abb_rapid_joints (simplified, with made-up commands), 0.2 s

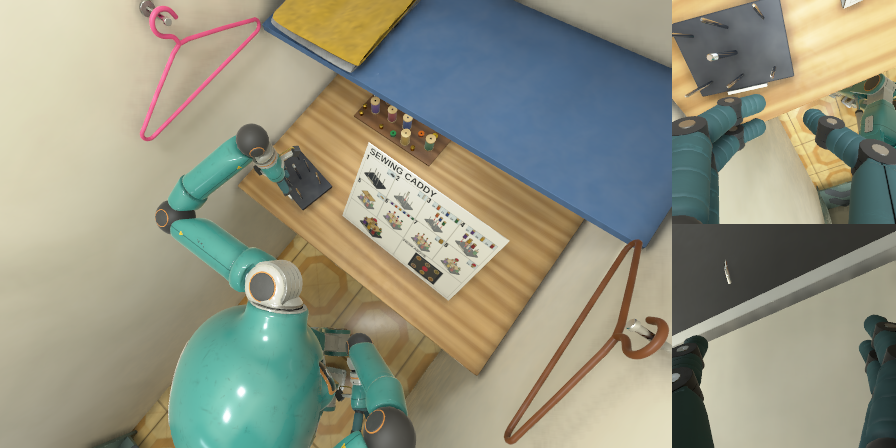R joints 136 -11 -124 101 131 -114 39, 266 -113 109, 17 -99 -1, 35 7 -93, 126, tips 0 -75 146, 12 74 147, -12 74 147. L joints -58 31 99 128 -76 111 -88, -18 541 196, 4 1 -100, 49 -87 1, 31, tips 0 25 146, 12 -23 147, -12 -23 147. Torso joints 414. Base. Camera 284 168 1073, -15 28 -95, 99 11 -13
T_ROB_R: MoveAbsJ [136.4,-10.8,-124.2,101.4,130.8,-114.0,38.5], v10, fine, tool0;
T_ROB_R: g_MoveTo 126.1;
T_ROB_R: Set_thumb [0.0,-74.9,145.6];
T_ROB_R: Set_index [11.5,73.6,146.7];
T_ROB_R: Set_middle [-11.5,73.6,146.7];
T_ROB_L: MoveAbsJ [-57.6,30.6,99.0,128.2,-76.2,111.2,-88.4], v10, fine, tool0;
T_ROB_L: g_MoveTo 31.2;
T_ROB_L: Set_thumb [0.0,25.1,145.9];
T_ROB_L: Set_index [11.5,-23.2,146.6];
T_ROB_L: Set_middle [-11.5,-23.2,146.6];
Set_torso [413.8];
Set_base [0.0,0.0,0.0];

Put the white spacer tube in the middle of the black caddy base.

T_ROB_R: MoveAbsJ [136.3,-10.8,-124.3,100.7,130.6,-114.3,37.9], v50, fine, tool0;
T_ROB_L: MoveAbsJ [-57.5,31.2,98.5,127.9,-76.4,111.1,-88.1], v50, fine, tool0;
T_ROB_L: g_MoveTo 31.0;
T_ROB_L: Set_thumb [0.0,25.1,146.0];
T_ROB_L: Set_index [11.5,-23.2,147.0];
T_ROB_L: Set_middle [-11.5,-23.1,147.0];
Set_base [8.5,8.7,0.0];
